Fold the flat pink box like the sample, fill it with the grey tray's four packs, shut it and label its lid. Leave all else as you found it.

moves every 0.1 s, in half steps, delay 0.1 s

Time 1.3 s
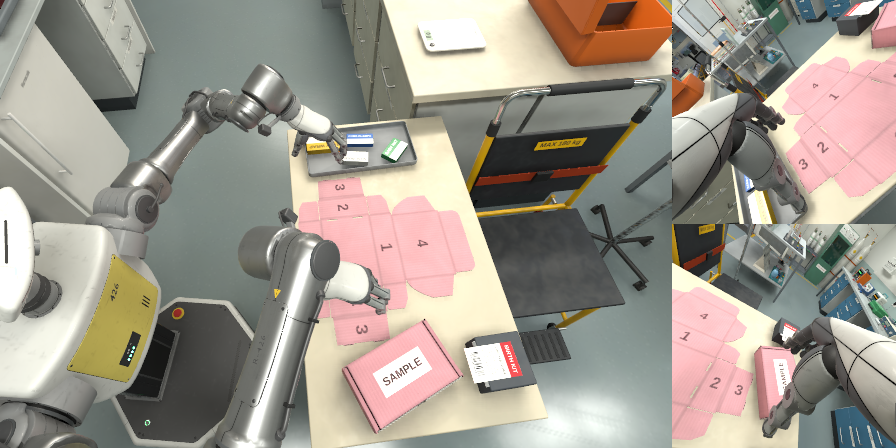C561 R505664309500600500600500494104t509490633i525612635m507613635r489613631e461625225 L486686410500600500400500506104t509510633i525388635m507387635r489387631e403689452

R496454499e501460503 L496454499e502456501
R497458497e501462503 L496456499e500460500
R499460497e501462503 L498460499e501462498
R499458497e503462503 L499458497e503460499
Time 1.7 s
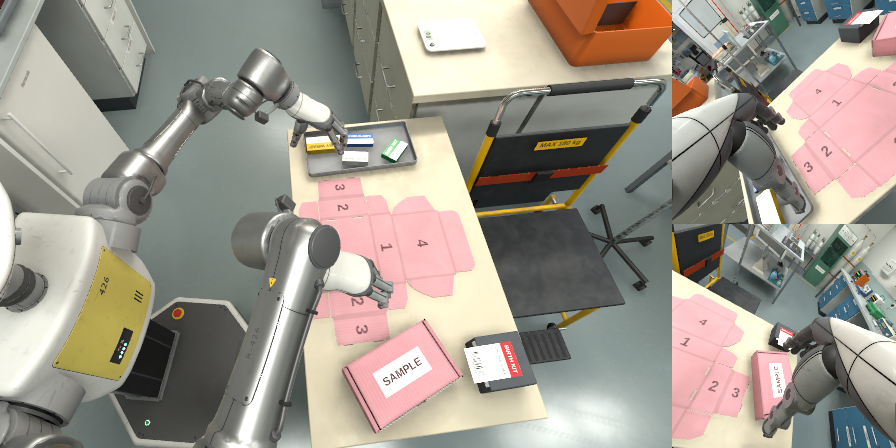C561 R505655309500600500600500494104t509490633i525612635m507613635r489613631e460616225 L486677410500600500400500506104t509510633i525388635m507387635r489387631e403679452

R498456499e503460503 L499456497e503458499
R496454499e501458503 L496452499e502456501
R497456497e501460503 L496454499e502458501
R497458497e501462503 L496458499e502460501
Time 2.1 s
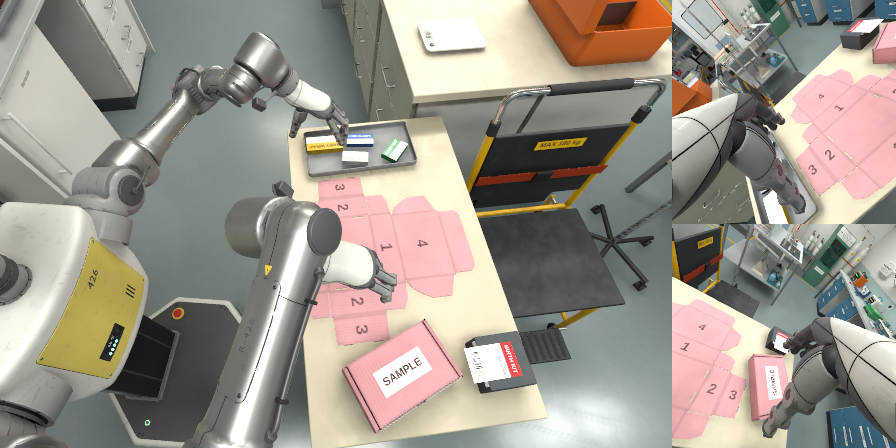C561 R505646309500600500600500494104t509490633i525612635m507613635r489613631e461606225 L487668410500600500400500506104t509510633i525388635m507387635r489387631e403670452

R497460497e501464503 L499458497e503462499
R498460499e503464503 L499460497e503462499
R498458499e503462503 L497458497e500460500
R497460497e504462501 L496460499e500462500
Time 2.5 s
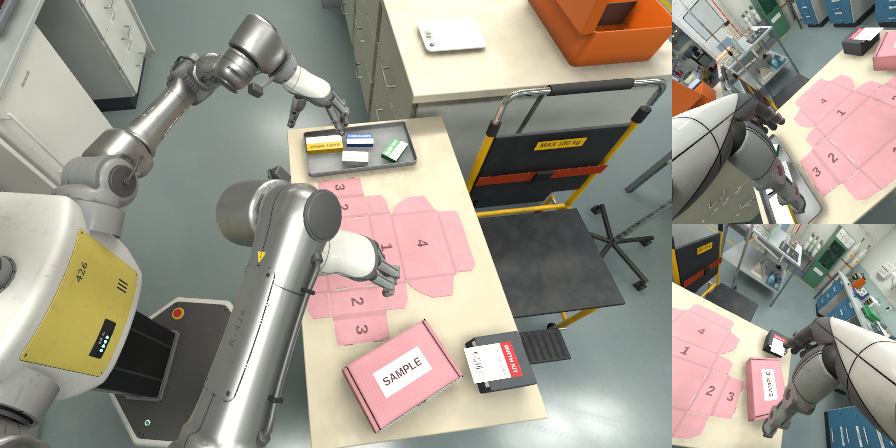C561 R505637309500600500600500494104t509490633i525612635m507613635r489613631e460598225 L487660410500600500400500506104t509510633i525388635m507387635r489387631e403662452

R497466497e504464501 L496464499e498466499
R497476497e504474501 L497474497e498474499
R496486499e503488503 L499486497
hold
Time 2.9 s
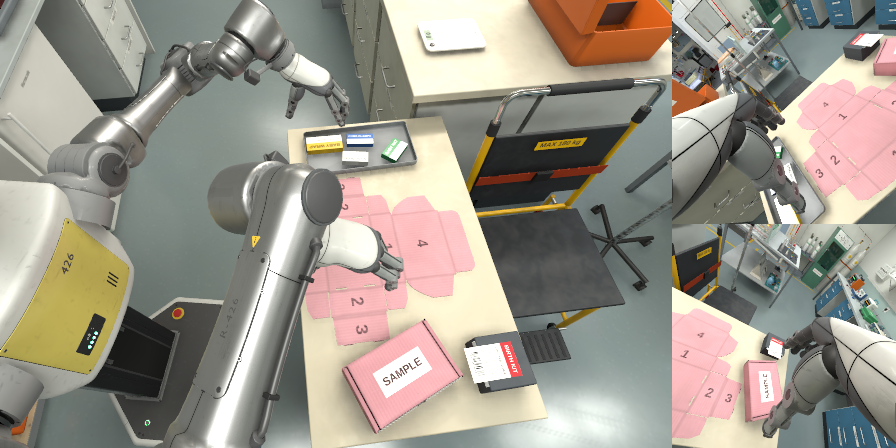C561 R505630308500600500600500494104t509490633i525612635m507613635r489613631e461590225 L486653410500600500400500506104t509510633i525388635m507387635r489387631e402654452

hold
hold
R497496497
hold
B498502502
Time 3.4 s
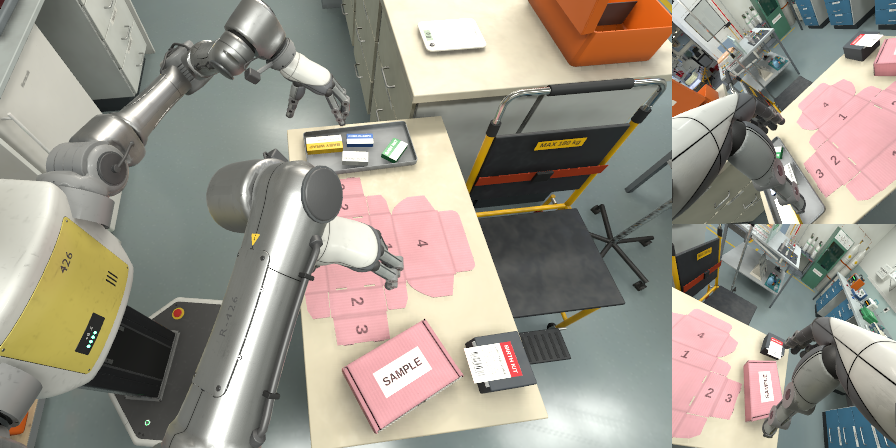C561 R505630309500600500600500494104t509490633i525612635m507613635r489613631e461590225 L487652410500600500400500506104t509510633i525388635m507387635r489387631e402654452

B491509507
B481519514
B471529521
B464537526
